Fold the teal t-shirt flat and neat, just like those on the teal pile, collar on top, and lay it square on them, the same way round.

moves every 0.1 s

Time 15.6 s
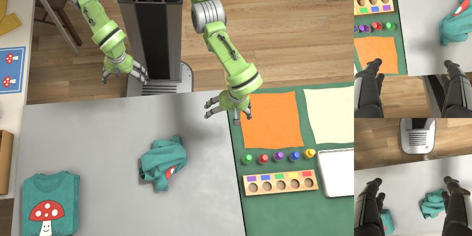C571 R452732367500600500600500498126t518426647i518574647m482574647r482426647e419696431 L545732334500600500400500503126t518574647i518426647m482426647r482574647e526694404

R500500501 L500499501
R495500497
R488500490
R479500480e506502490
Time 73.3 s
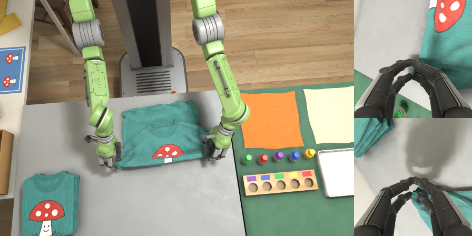C571 R435782294498587450525548584000t518496647i518505648m482508648r482492648e422714400 L535781303475586457469535588000t518501646i518492648m482492648r482508648e528710403

R502511483 L502511482e508469468
R501507488 L501507488
R500503495 L500502495
hold
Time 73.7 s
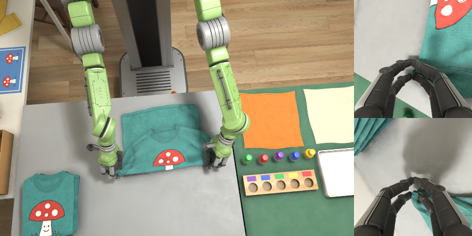C571 R436785288498587450525549584000t518496647i518505648m482508648r482492648e423709392 L536786297475587457469535588000t518501646i518492648m482492648r482508648e530700393

hold
hold
R499499501500500501500
hold
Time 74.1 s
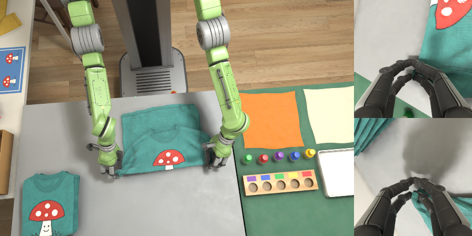C571 R436785288498587450525549584000t518496647i518505648m482508648r482492648e423709392 L536785297475586456469536588000t518501646i518492648m482492648r482508648e530700393

L499499502
L499498503
hold
hold
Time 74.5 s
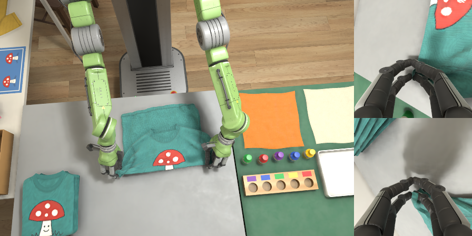C571 R436786288497587450524549584000t518496647i518505648m482508648r482492648e423709392 L536785297475587456469535588000t518501646i518492648m482492648r482508648e530701393

hold
hold
hold
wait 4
R500500501t500525483i500461470m500459469r500540471 L499500502t500475482i500540470m500540470r500460470
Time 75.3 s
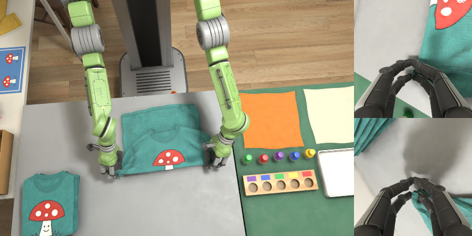C571 R436785288497587450524549584000t518496647i518505648m482508648r482492648e423709392 L536785297475587456469535588000t518501646i518492648m482492648r482508648e530701393

R500502501t500503494i500486489m500484488r500515489 L499501502t500498495i500515489m500516489r500485489
R500503501t500481499i500517498m500514497r500486498 L499502502t500518500i500485498m500486498r500515498
R499502501t500476501i500527500m500523499r500476500 L499502503t500523500i500475499m500476499r500524499
R499501502t500477502m500526500r500472501 Lt500524502i500475502m500472501r500528501
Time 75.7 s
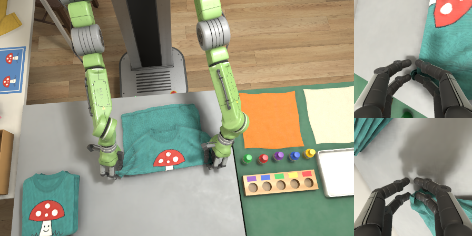C571 R436787288497587450524549584007t518486645i518510645m482513645r482488645e424709392 L536787298475587456469535588006t518511646i518489645m482488645r482512645e530700393

Ri500516501m500516501r500483501 Lt500515501i500485501m500484501r500518501
Rm500506500r500494500 L499499502m500495500r500512500
Rr500501500 Lr500509501
Rm500499500 Lm500501500
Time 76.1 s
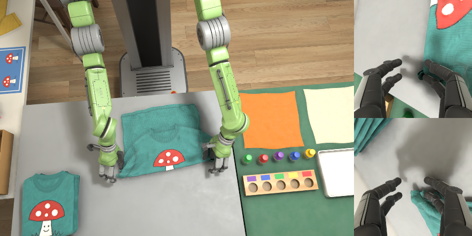C571 R436787288497587450525549584047t518468647i518531647m482532646r482467646e424709392 L536786297475586456469536588046t518531647i518469647m482467647r482532645e531700392

Rr500501500 Lr500507501
hold
Lr500506502
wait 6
R498492502 L501495505
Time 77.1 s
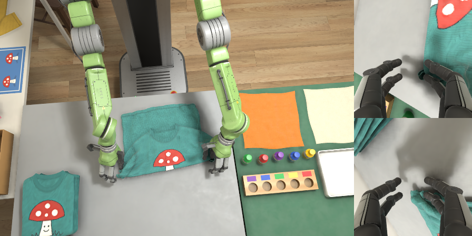C571 R436787288497587450525549584047t518468647i518532647m482531646r482468646e424709392 L536786297476587456469536588047t518531647i518468646m482468647r482532646e531699392

R496484502501500499500 L504488506501500500500r500505501
R492475503502499499500 L507479507502500499500
R490470504502499499500 L509472508502500499500r500498500
R488470506503500499500 L509471510503501499500r500496499
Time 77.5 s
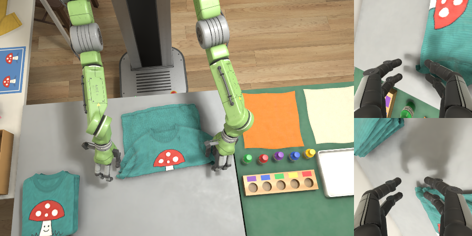C571 R433778289499588452524547585047t518468647i518532647m482531646r482468646e421710395 L539779299476588458469534589047t518531647i518468646m482468647r482537647e530704397

R486472507505500498500 L509473512504502500500r500495499e503502504
R485474510506500498500 L508474514505502500500e503502503
R484476514506500499500 L507476518506502500500e503502504
R483477519506499499500 L507476521506502500500e503502506
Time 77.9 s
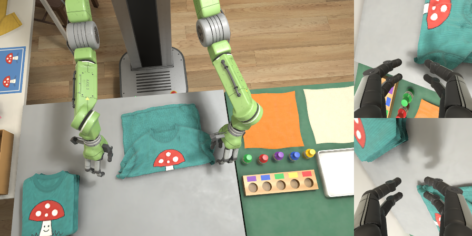C571 R428768292501591458525541588047t518468647i518532647m482531646r482468646e418709396 L542769304476590464471529591047t518531647i518468646m482468647r482532646e531706400

R482479522506499499500 L506479524506502500500
R484484520505500499500 L504483521504502500500
R488489516504500499500 L503488517503502500500
R493495509 L501494510
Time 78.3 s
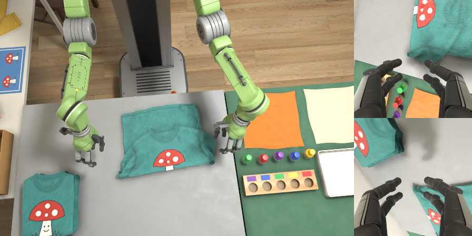C571 R421760301503594465525534591047t518468647i518532647m482531646r482468646e416710400 L545761314475592471474523594047t518531647i518468646m482468647r482532646e532708404

L500498503
L499500500501500501500
hold
hold
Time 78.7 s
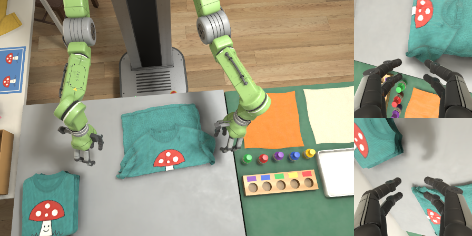C571 R421760301503594466525533591047t518468647i518532647m482531646r482468646e415709400 L545761314475593472474521594047t518531647i518468646m482468647r482532646e532707404

hold
R499499503 L499499503
R499499503 B501500500
R499499504 L499499504 B502500500
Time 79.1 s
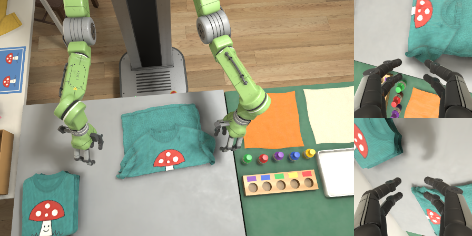C571 R421760302503594466525533591047t518468647i518532647m482531646r482468646e415710401 L545760315475593472474521594047t518531647i518468646m482468647r482532646e532708404

R500499504 L499499505 B504500500
R500500505 L499500506 B505500500
R499500507 L499500506 B506500500
R498500508 L499500507 B507500500
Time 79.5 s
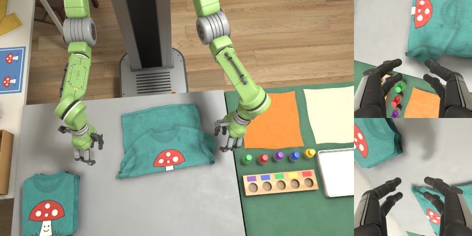C571 R421760302503594466525533591047t518468647i518532647m482531646r482468646e415711401 L545761315475593472474521594047t518531647i518468646m482468647r482532646e531709404

R498499509 L499499509 B508500500
R499499510 L499498511 B509500500
R499500511 L499499512 B510500500
R499499512 L498499512 B511500500
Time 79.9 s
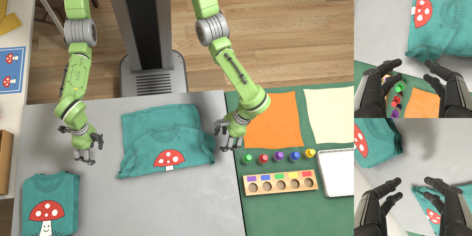C571 R421760302503594465525533591047t518468647i518532647m482531646r482468646e415712400 L545760315475593472474521594047t518531647i518468646m482468647r482532646e531711403

R498500512 L498500512 B512500500
R498500513 L499500513 B513500500
R498500514 L499499514 B513500500
R498499515 L498499515 B514500500
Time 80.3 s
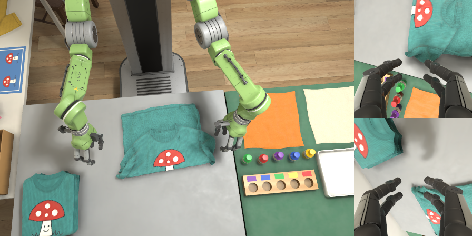C571 R421760302503594465525533591047t518468647i518532647m482531646r482468646e416714400 L545761315475593472474521594047t518531647i518468646m482468647r482532646e530714403

R498499516 L497499515 B515500500
R498499516 L498499516 B515500500
R498500516 L498500516 B515500500
R498500517 L498500517 B516500500
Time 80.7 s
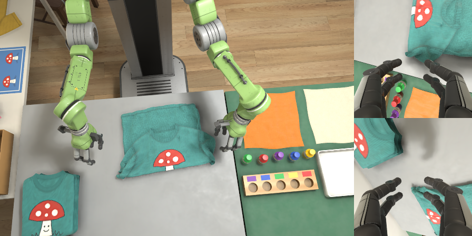C571 R421760302503594465525533591047t518468647i518532647m482531646r482468646e416716400 L545761315475593472474521594047t518531647i518468646m482468647r482532646e529716402

R498500518 L498499518 B517500500
R498500517 L498500518 B517500500
R498500517 L498500517 B517500500
R498500518 L498499517 B518500500
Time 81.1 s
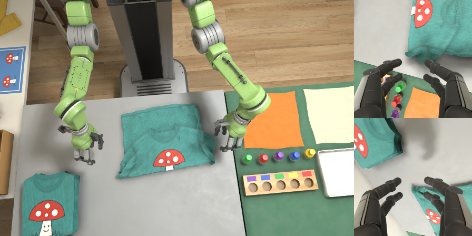C571 R421760302503594465525533591047t518468647i518532647m482531646r482468646e416717400 L545760315475593472474522594047t518531647i518468646m482468647r482532646e528718401

R498499519 L497499519 B518500500
R498499518 L497499519 B517500500
R498499518 L498500518 B517500500
R497499519 L498500518 B518500500
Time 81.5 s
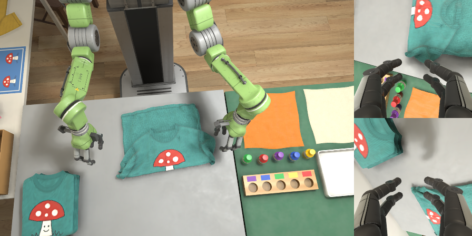C571 R421760302503594465525533591047t518468647i518532647m482531646r482468646e417718399 L545760315475593472474521594047t518531647i518468646m482468647r482532646e526720399

R498500518 L498500518 B518500500
R498501517 L498499518 B517500500
R498500517 L498500517 B516500500
R498499517 L498499517 B516500500
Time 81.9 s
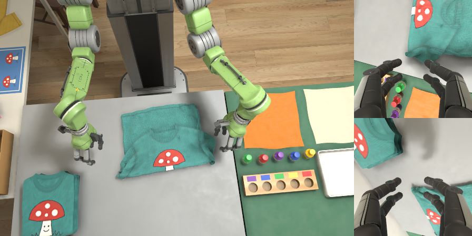C571 R421760302503594465525533591047t518468647i518532647m482531646r482468646e417719399 L545760315475593472474521594047t518531647i518468646m482468647r482532646e524721398

R498499517 L498499517e494504511 B516500500
R498500516 L498500516 B516500499
R498500516 L498500515 B515500499
R498500514 L498499514 B514500500
